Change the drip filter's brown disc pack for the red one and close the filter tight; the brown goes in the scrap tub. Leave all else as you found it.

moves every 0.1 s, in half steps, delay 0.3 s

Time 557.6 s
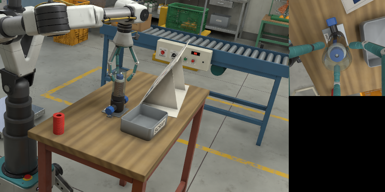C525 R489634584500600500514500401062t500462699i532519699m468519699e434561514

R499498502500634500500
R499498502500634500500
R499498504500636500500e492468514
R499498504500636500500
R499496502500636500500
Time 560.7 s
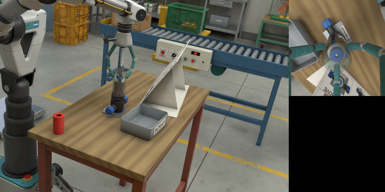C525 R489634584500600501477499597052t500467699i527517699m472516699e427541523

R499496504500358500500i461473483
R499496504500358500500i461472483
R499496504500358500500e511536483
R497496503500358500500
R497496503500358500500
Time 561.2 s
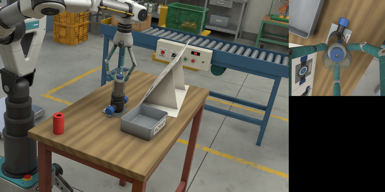C525 R489634584500600500407500536050t500469698i526518699m473516699e430549518

R497496503501358498500
R497496503501358498500i461471482m540477483
R499496504501358498500e507530488
R499496504498358499500
R499496502500358500500
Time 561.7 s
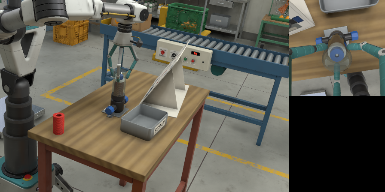C525 R489634584500600500421500439050t500469698i527517699m473516699e432557515

R499496502500356500500
R499496502500356500500
R499496502500358500500e507526494
R499496504500358500500
R499496504500358500500
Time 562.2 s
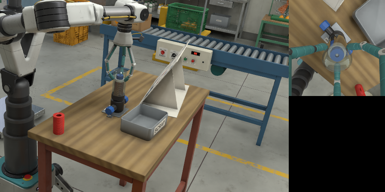C525 R489634584500600500511500401050t500469699i527517699m473516699e434563514

R499498504500358500500
R499498502500360500500e507522494
R499496504500374500500
R499494504500392500500t500533490i461471482m538476484
R499492504500420500500
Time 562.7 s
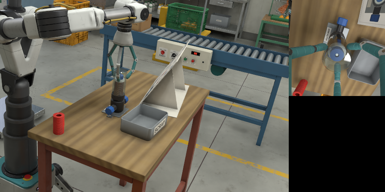C525 R489634584500600500590500457050t500469698i527517699m474517699e436568513

R499492504500444500500
R499494502500468500500
hold
hold
hold
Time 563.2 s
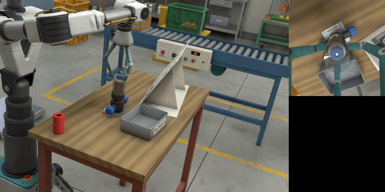C525 R489633584500600500598500521050t500469699i528517699m474517699e436569513

hold
R499476504500508500500t500529492i466473485m534478487
R499454504500520500500t500526493i469475487m530480489
R499428504500538500500t500524494i471476488m528482490
R499416504500556500500t500523494i473478489m526483491
R499406504498574499500t500522495i474479490m524484492e485440516
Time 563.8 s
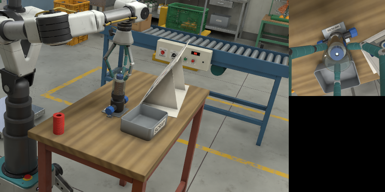C525 R489631584500600500597500523050t500468699i528516699m474516699e436568513

R499404504499584502500i475480490m523484492e484436519
R499400504500590500500t500521495m522484492
R494404498500590500500i476481491m522485493
R482422480500592500500
R466450461500592500500t500521495m521486493
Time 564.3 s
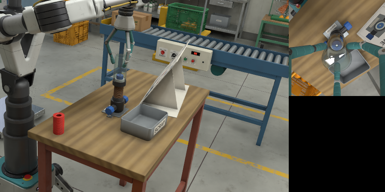C525 R489612584500600500596500471051t500467699i528515699m473516699e433556517

R450496437500592500500
R438538423500592500500i477481491
R433576419499592502500e434520407
R435598425499592502500
R442610434499592502500
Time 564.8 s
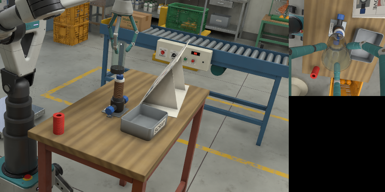C525 R482604575501600500557500418051t500467699i528515699m473516699e424550509

R450618443500590500500
R459626451500590500500
R464630460500592500500t501520495m520485493e465540452
R473626472499592502500
R481612482500590500500
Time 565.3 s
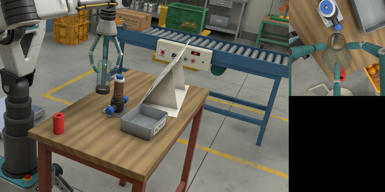C525 R471628560500600500495500400051t500467699i528515699m473516699e413557493

R490586494500578500500
R496558499500564500500
R499528502500540500500
R499512504
hold
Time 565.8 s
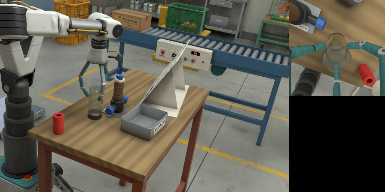C525 R467650556500600500439500420051t500467699i528515699m473515699e411564488

hold
hold
R499498502500502500500t501515497i482486494m515489496
R499498502500504500500t500505499i494495499m505496499
R499496502500506500500t500499500i501500500m499500500
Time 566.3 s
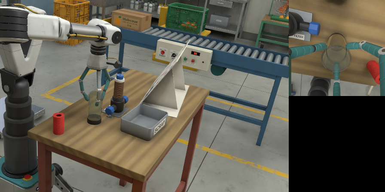C525 R467651556500600500433500426051t500467699i528515699m473515699e411564488

R499494502500508500500t500499500i501501500m499501500
R499484502500518500500t500499500i502501500m499501500
R499470504500530500500t500498500i502501500m498501500
R499452504498556499500t500495500i505503500m494503500e487466506
R500438504498580499500t500494500i505503500m494504500e486458509
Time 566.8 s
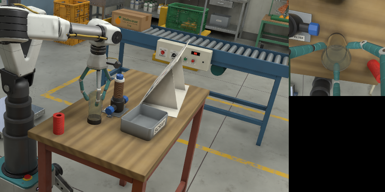C525 R467651556500600500429500430056t500464699i530516699m471516699e411564488

R503428510500604500500t500497500i504503500e485448516
R510422517500618500500e490442524
R525422534500628500500e506434543
R539426552499630502500e524436559
R550436569500632500500e537438575
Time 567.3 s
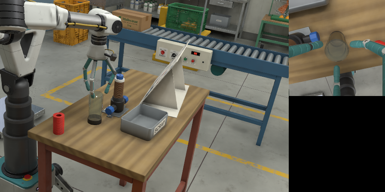C525 R468637557500600500401501489069t500459699i536520699m465520699e409555491

R557446579500632500500e544444584
R561458585500632500500e545448591
R563466585500632500500
R562480583500632500500
R556492574500628500500
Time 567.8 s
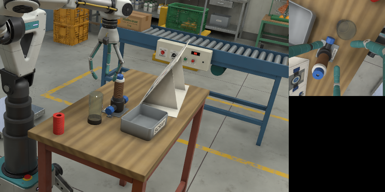C525 R479625571500600500433500575069t500459699i536520699m465520699e416541507

R540506555501612498500
R526514536501590498500
R511512520501558498500
hold
hold
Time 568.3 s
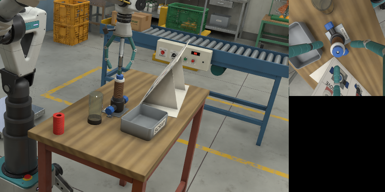C525 R488625583500600500503500600069t500459699i536520699m465520699e423535524

hold
hold
R499506502498504499500t500502500i498499500m502499500
R499512502498508499500t500508500i493496500m507496500
R499518502500514500500t500512500i490495500m510494500
R499518502500522500500t500511500i490495500m510494500
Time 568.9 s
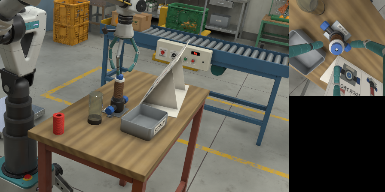C525 R489626584500600500516500599068t500459699i535520699m465520699e423535526

R499520502500526500500t500503500i496498500m504498500
R499520504500528500500t500509498i488493497m512493497
R499520504500526500500t500500501i500499500m500500501
R499518504500520500500t500507499i492495498m508496498
R499512502500512500500t500498501i504502502m496503502
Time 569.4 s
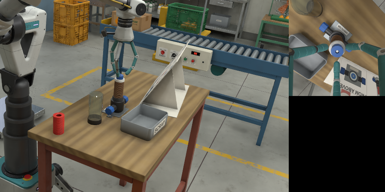C525 R489630584500600500529500596043t500471699i525514699m476514699e424535526

R499506504500506500500i502502501m497502501
hold
hold
hold
Rt500502500i498499500m502498500
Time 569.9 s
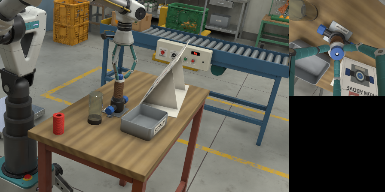C525 R489633584500600500540500592038t500474699i522513699m478513699e425535527

Rt500505500i496498500m504497500
hold
Rt500505500i497498500m504498500
Rt500505500i497498500m504498500
Ri497498500m504498500
Rt500501500i500499500m501499500
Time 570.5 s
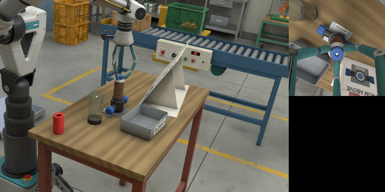C525 R489633584500600500540500592027t500480700i518511699m483510700e425535527

Rt500507497i491495497m510494496
Rt500515494i482490493m519489492
Rt500520493i476486490m525486489
hold
R499496504500492500500t500518494
R499496504500484500500i476487490
R499496504500472500500
R499496504500460500500
R499496504498444499500m525489490e506514490
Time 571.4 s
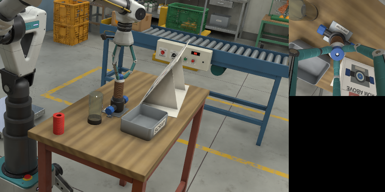C525 R489633584500600500536500593024t500482698i517510699m484508699e425535526

R499496504498428499500
R499496504500408500500
R499496504500392500500i478485490m526490490
R499496504500378500500
R499496504500370500500e513536477
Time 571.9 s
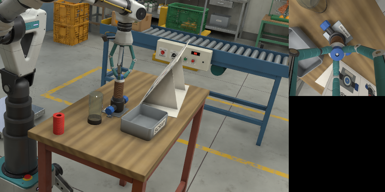C525 R489633584500600500487500599024t500482698i516510699m483508699e426539524

R499496504500364500500
R499496504500362500500
R497496503500360500500
R497496503500360500500t500516495i481487492m523490491
R497496503498360499500t500512497i485490495m518493494
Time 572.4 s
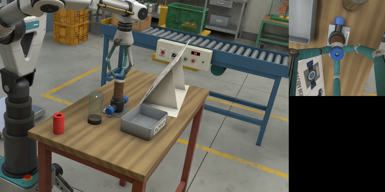C525 R489633584500600500412500547024t500482698i516510698m484509699e429546519

R497496501498360499500t500514496i483488493m520491493e510532487
R497496501500360500500t500516495i480487492m523490492
R499496502500360500500t500512496i485490494m518493494
R499498502500360500500t500514496i482489493m520491493
R499496502500360500500t500512496i485490494m518493494e508530490
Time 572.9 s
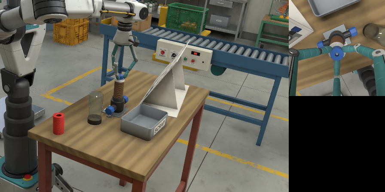C525 R489633584500600500408500460024t500482699i516510699m484509699e432554516

R499496502500360500500
R499496502500360500500
R499498502500358500500
R499496502500358500500t500513496i484489494m519492493e506526491
R499498502500360500500t500515495i481488492m521490492
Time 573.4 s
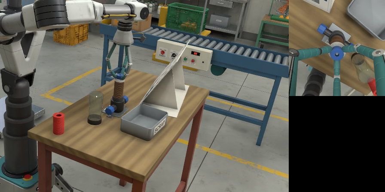C525 R489633584500600500485500401024t500482699i516510699m484509699e434560514

R499496502500360500500t500513496i484489494m519491493
R499496502500360500500
R499498502500362500500m518492494
R499498502500376500500i484490494e504516495
R499498502500394500500m518492493
